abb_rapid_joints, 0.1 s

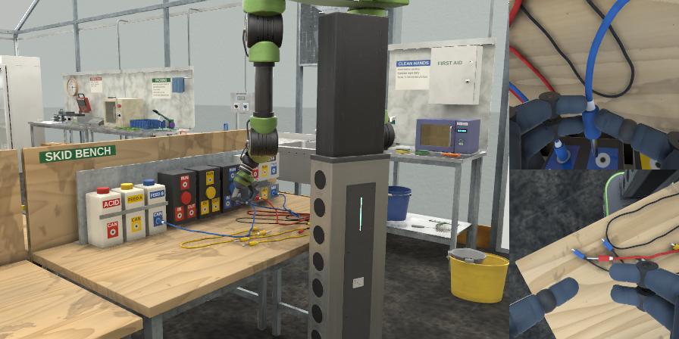R joints 9 -21 123 -43 -104 -114, 263 -330 204, -26 0 -97, 0 100 0, 27, tips 0 -23 130, 12 22 130, -12 22 130. L joints -25 -4 88 -30 -94 -55, 431 112 72, 18 -15 -97, -11 98 -17, 6, tips 0 9 126, 12 -15 128, -12 -14 131. Torso joints 830. Base. Camera -1368 1049 546, 87 -47 -16, -48 -88 0
T_ROB_R: MoveAbsJ [9.1,-21.2,122.8,-43.1,-103.8,-114.4], vmax, fine, tool0;
T_ROB_R: g_MoveTo 27.4;
T_ROB_R: Set_thumb [0.0,-22.7,129.6];
T_ROB_R: Set_index [11.5,21.7,130.5];
T_ROB_R: Set_middle [-11.5,21.9,130.4];
T_ROB_L: MoveAbsJ [-24.5,-3.8,87.9,-30.0,-93.7,-54.6], vmax, fine, tool0;
T_ROB_L: g_MoveTo 6.0;
T_ROB_L: Set_thumb [0.0,8.7,125.6];
T_ROB_L: Set_index [11.5,-14.5,128.4];
T_ROB_L: Set_middle [-11.5,-14.3,131.3];
Set_torso [829.6];
Set_base [0.0,0.0,0.0];

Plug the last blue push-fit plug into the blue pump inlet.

T_ROB_R: g_MoveTo 27.2;
T_ROB_R: Set_thumb [0.0,-22.5,129.0];
T_ROB_R: Set_index [11.5,21.4,130.4];
T_ROB_R: Set_middle [-11.5,22.3,130.2];
T_ROB_L: MoveAbsJ [-22.1,0.6,79.3,-30.2,-88.7,-54.3], vmax, fine, tool0;
T_ROB_L: g_MoveTo 0.0;
T_ROB_L: Set_thumb [0.0,-1.6,119.0];
T_ROB_L: Set_index [11.5,-7.5,125.3];
T_ROB_L: Set_middle [-11.5,0.5,123.1];
Set_base [0.2,0.2,0.0];
